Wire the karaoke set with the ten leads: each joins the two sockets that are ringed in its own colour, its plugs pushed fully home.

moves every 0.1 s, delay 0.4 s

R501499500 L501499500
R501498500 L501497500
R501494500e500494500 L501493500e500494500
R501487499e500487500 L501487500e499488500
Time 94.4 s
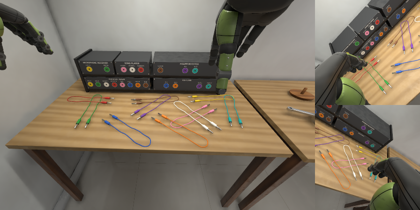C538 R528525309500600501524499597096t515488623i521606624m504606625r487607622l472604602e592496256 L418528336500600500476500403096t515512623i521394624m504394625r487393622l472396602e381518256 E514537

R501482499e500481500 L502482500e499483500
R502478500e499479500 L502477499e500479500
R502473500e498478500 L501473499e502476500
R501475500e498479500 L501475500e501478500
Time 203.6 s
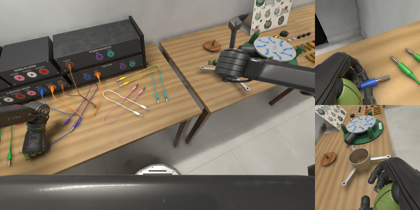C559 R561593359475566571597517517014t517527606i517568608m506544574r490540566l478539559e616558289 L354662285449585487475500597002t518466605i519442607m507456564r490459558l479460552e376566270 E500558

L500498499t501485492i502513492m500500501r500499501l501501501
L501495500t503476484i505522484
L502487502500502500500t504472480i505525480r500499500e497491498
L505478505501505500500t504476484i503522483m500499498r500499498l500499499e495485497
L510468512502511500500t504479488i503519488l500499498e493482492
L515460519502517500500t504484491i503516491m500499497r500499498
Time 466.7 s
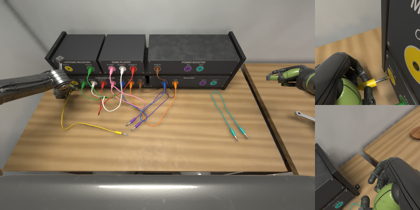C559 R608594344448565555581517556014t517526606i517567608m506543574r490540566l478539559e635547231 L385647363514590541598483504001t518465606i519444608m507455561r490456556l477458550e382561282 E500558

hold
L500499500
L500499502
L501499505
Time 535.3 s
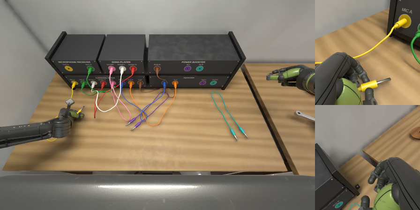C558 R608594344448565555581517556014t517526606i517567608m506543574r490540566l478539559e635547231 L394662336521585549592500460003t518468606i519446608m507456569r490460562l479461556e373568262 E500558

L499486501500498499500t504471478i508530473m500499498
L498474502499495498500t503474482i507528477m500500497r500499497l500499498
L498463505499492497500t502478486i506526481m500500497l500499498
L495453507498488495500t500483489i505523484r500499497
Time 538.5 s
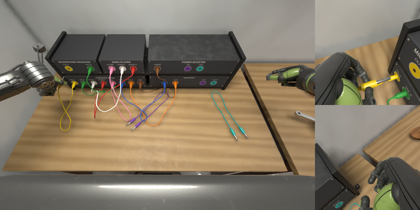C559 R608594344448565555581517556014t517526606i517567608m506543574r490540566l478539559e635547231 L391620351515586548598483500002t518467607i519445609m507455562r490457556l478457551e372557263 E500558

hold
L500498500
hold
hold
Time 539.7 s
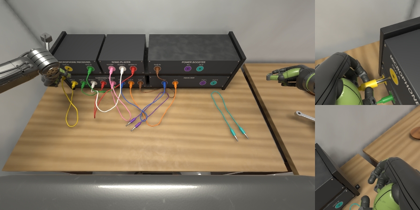C559 R608594344448565555581517556014t517526606i517567608m506543574r490540566l478539559e635547231 L391620361515588546598483501002t518467607i519445609m507455562r490457556l478457551e376559272 E500558

L501498509500500500500
L501498510t501485491i504520485m500500501l500501500
L501498511t502482489i505522482
L501498511t502479486i506525479
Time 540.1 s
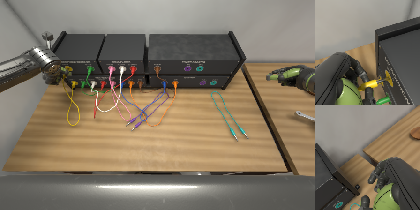C559 R608594344448565555581517556014t517526606i517567608m506543574r490540566l478539559e635547231 L391620364515588545598483501002t518467607i519445609m507455562r490457556l478457551e377559274 E500558

L501498510t503476484i506527476
L502498510t504473481i507528473
Lt505471478i508530470
hold
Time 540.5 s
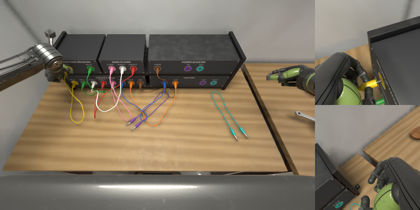C558 R608594344448565555581517556014t517526606i517567608m506543574r490540566l478539559e635547231 L391620368515588545598483502002t518466607i519445609m507455562r490457556l478458551e379560278 E500558

Lt505472479
Lt505473480
hold
hold
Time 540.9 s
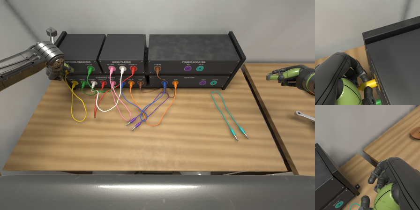C558 R608594344448565555581517556014t517526606i517567608m506543574r490540566l478539559e635547231 L391620371515588545598482502001t517465606i519445609m507455562r490457556l478458551e380561280 E500558

L500497504
L500497506
L500497509
L500497510e505496509
L500497511t505473478i508531473e505496509
L500497511e504500506
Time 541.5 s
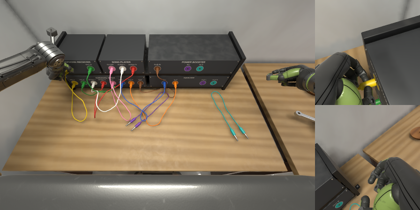C558 R608594344448565555581517556014t517526606i517567608m506543574r490540566l478539559e635547231 L392620371515588545598482501000t517465606i518444608m507455562r490457556l477458551e380561280 E500558

Le503499505
hold
hold
hold
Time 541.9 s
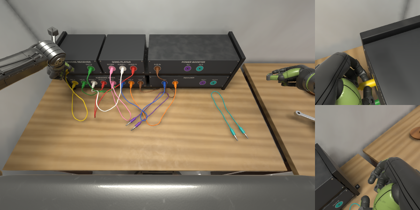C558 R608594344448565555581517556014t517526606i517567608m506543574r490540566l478539559e635547232 L391621372515588545598483502000t516464606i518443608m507455562r490457556l478458551e381560282 E500558

R491504501500497499500 L499498504500500500500t504483489i505522486
R479509500499492499500 L500499499t501497498i501505498
R463515498499487498500 L500500499t500502500i500499500
R451518494499482497500 L501500499t499504500i499496500
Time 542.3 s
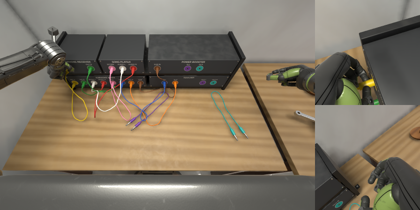C558 R608594344448565555581517556014t517526606i517567608m506543574r490540566l478539559e635547232 L392620373515588545598483502000t515464605i518443608m507455562r490457556l478458551e381560283 E500558

R443518491499479496500 Lt500507500i499492499m500501502r500501501l500501501
R439516491500478496500 Lt501512502i499490499m500501505r500501502
R438516491500478496500 L499498497t501507501i499492499m500501506r500502506l501501504
R438515491500478496500 L498495495t502503501i500497500m500500506r500501505l502502505
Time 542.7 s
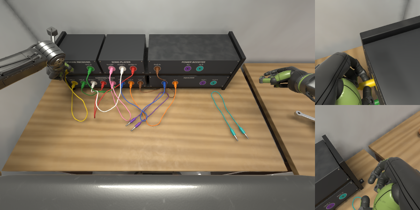C559 R599598343443567548574516565014t517526606i517567608m506543574r490540566l478539559e635547233 L392620371514588545598483502001t516464605i518442609m507455562r490457556l478458551e381560280 E500558

R438515491500478496500 L498489492m499500506r500501503l501501506
R438515491501478496500 L498483488501502500500t501499500i500501500m499500505r500502503
R438515491502478497500e487517544 L499478481504507499500i500501500r500501503l500500504
R438515491502478497500 L499474473508512499500m500500502r500501503l500500502
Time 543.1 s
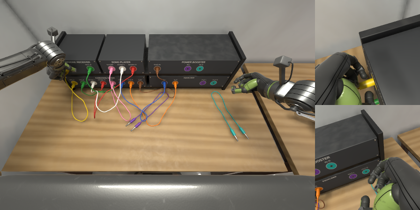C559 R572606338435571528551513585014t517526606i517567608m506543574r490540566l478539559e635551243 L392620371515588545598483502016t516475607i517432608m507456567r490458558l477459552e380559280 E500558

R438514491502478496500 L501471466512518498500l501500501
R438516490502478496500 L503469462515523496500r500500502
R438516491502478496500 L504469461516525495500
R438515492502478497500e462512549 L505471464515524494500r500499501
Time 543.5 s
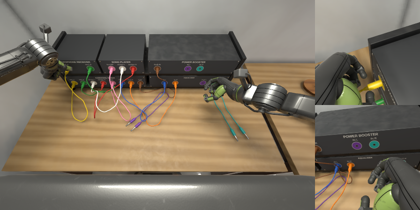C559 R545613333434574506520509598014t517526606i517567608m506543574r490540566l478539559e632559260 L391614366517587546598482497015t517474607i517432608m506456573r490461563l478461558e376557273 E500558

R440516493503478497500e458507547 L505478474511518495500
R443521493503478497500 L503485483507512496500
R450530493503478498500 L502492492504506498500
R459539494503478499500
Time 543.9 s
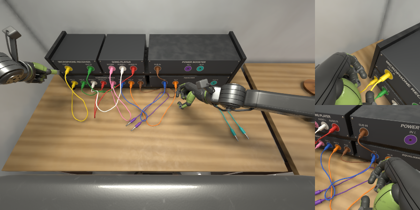C559 R517621329439579487487506599014t517526606i517567608m506543574r490540566l478539559e620567281 L393601351537575555591482463015t517474607i517432608m506456574r490461566l479461559e368551245 E500558

R468547495503479499500
R475548496504481499500
R483538497503486499500
R490524499502491499500
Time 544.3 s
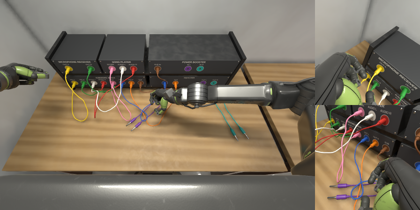C559 R495629326449582473458504591014t517526606i517567608m506543574r490540566l478539559e601571300 L395594343551566555581483444015t517474607i517432608m506456574r490460566l479461559e368547230 E500558

R496511500502496500500
hold
hold
hold
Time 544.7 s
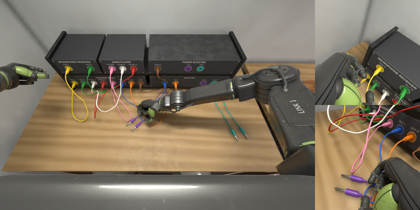C559 R481651322461584462431501573014t517526606i517567608m506543574r490540566l478539559e580570310 L395594343552566555581483444015t517474607i517432608m506456574r490460566l479461559e368547230 E500558

hold
hold
L501500499
L502500498
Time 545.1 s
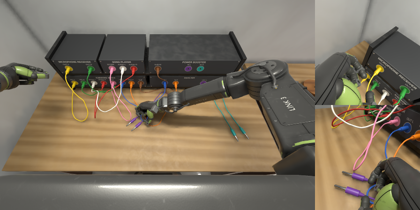C559 R480654323463585462429500570014t517526606i517567608m506543574r490540566l478539559e576569312 L395594343552566555581483444015t517474607i517432608m506456574r490460566l479461559e368547230 E500558

hold
L502498499
hold
hold
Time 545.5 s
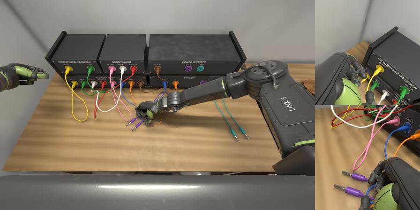C559 R480654323463585462429500570014t517526606i517567608m506543574r490540566l478539559e576569312 L395594343552566555581483444015t517474607i517432608m506456574r490460566l479461559e368547230 E500558

R498501495
R495503490
R493506486 L501499499500501500500
R493509485
R495511489 L501498499500500500500
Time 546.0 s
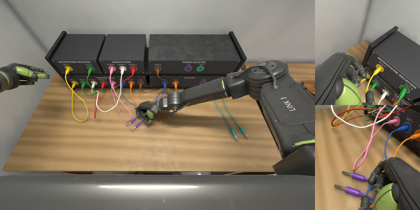C559 R480654323463585462429500570014t517526606i517567608m506543574r490540566l478539559e576570312 L396594343552566555581483444015t517474607i517432608m506456574r490460566l479461559e368547230 E500558

R498511495500501500500
R500510497 L501499499
R500508499
hold
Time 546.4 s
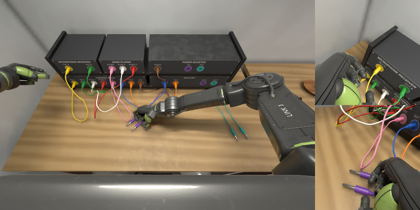C559 R477657318463585462429500570014t517526606i517567608m506543574r490540566l478539559e578579308 L396594343552566554581483443015t517474607i517432608m506456574r490460566l479461559e368547230 E500558

Rl500500501
Rm500500501r500500501
hold
hold
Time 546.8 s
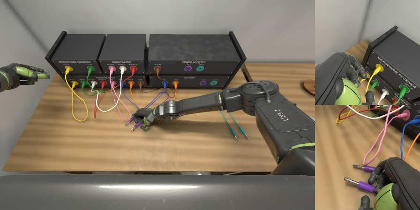C559 R476660317462585463430500571014t517526606i517567608m506543573r490540566l479539559e577583307 L395594343552566554581483444015t517474607i517432608m506456574r490460566l479461559e368547230 E500558

Rt500505500i500495500
hold
hold
Ri501495500
Rt500502500i501495500
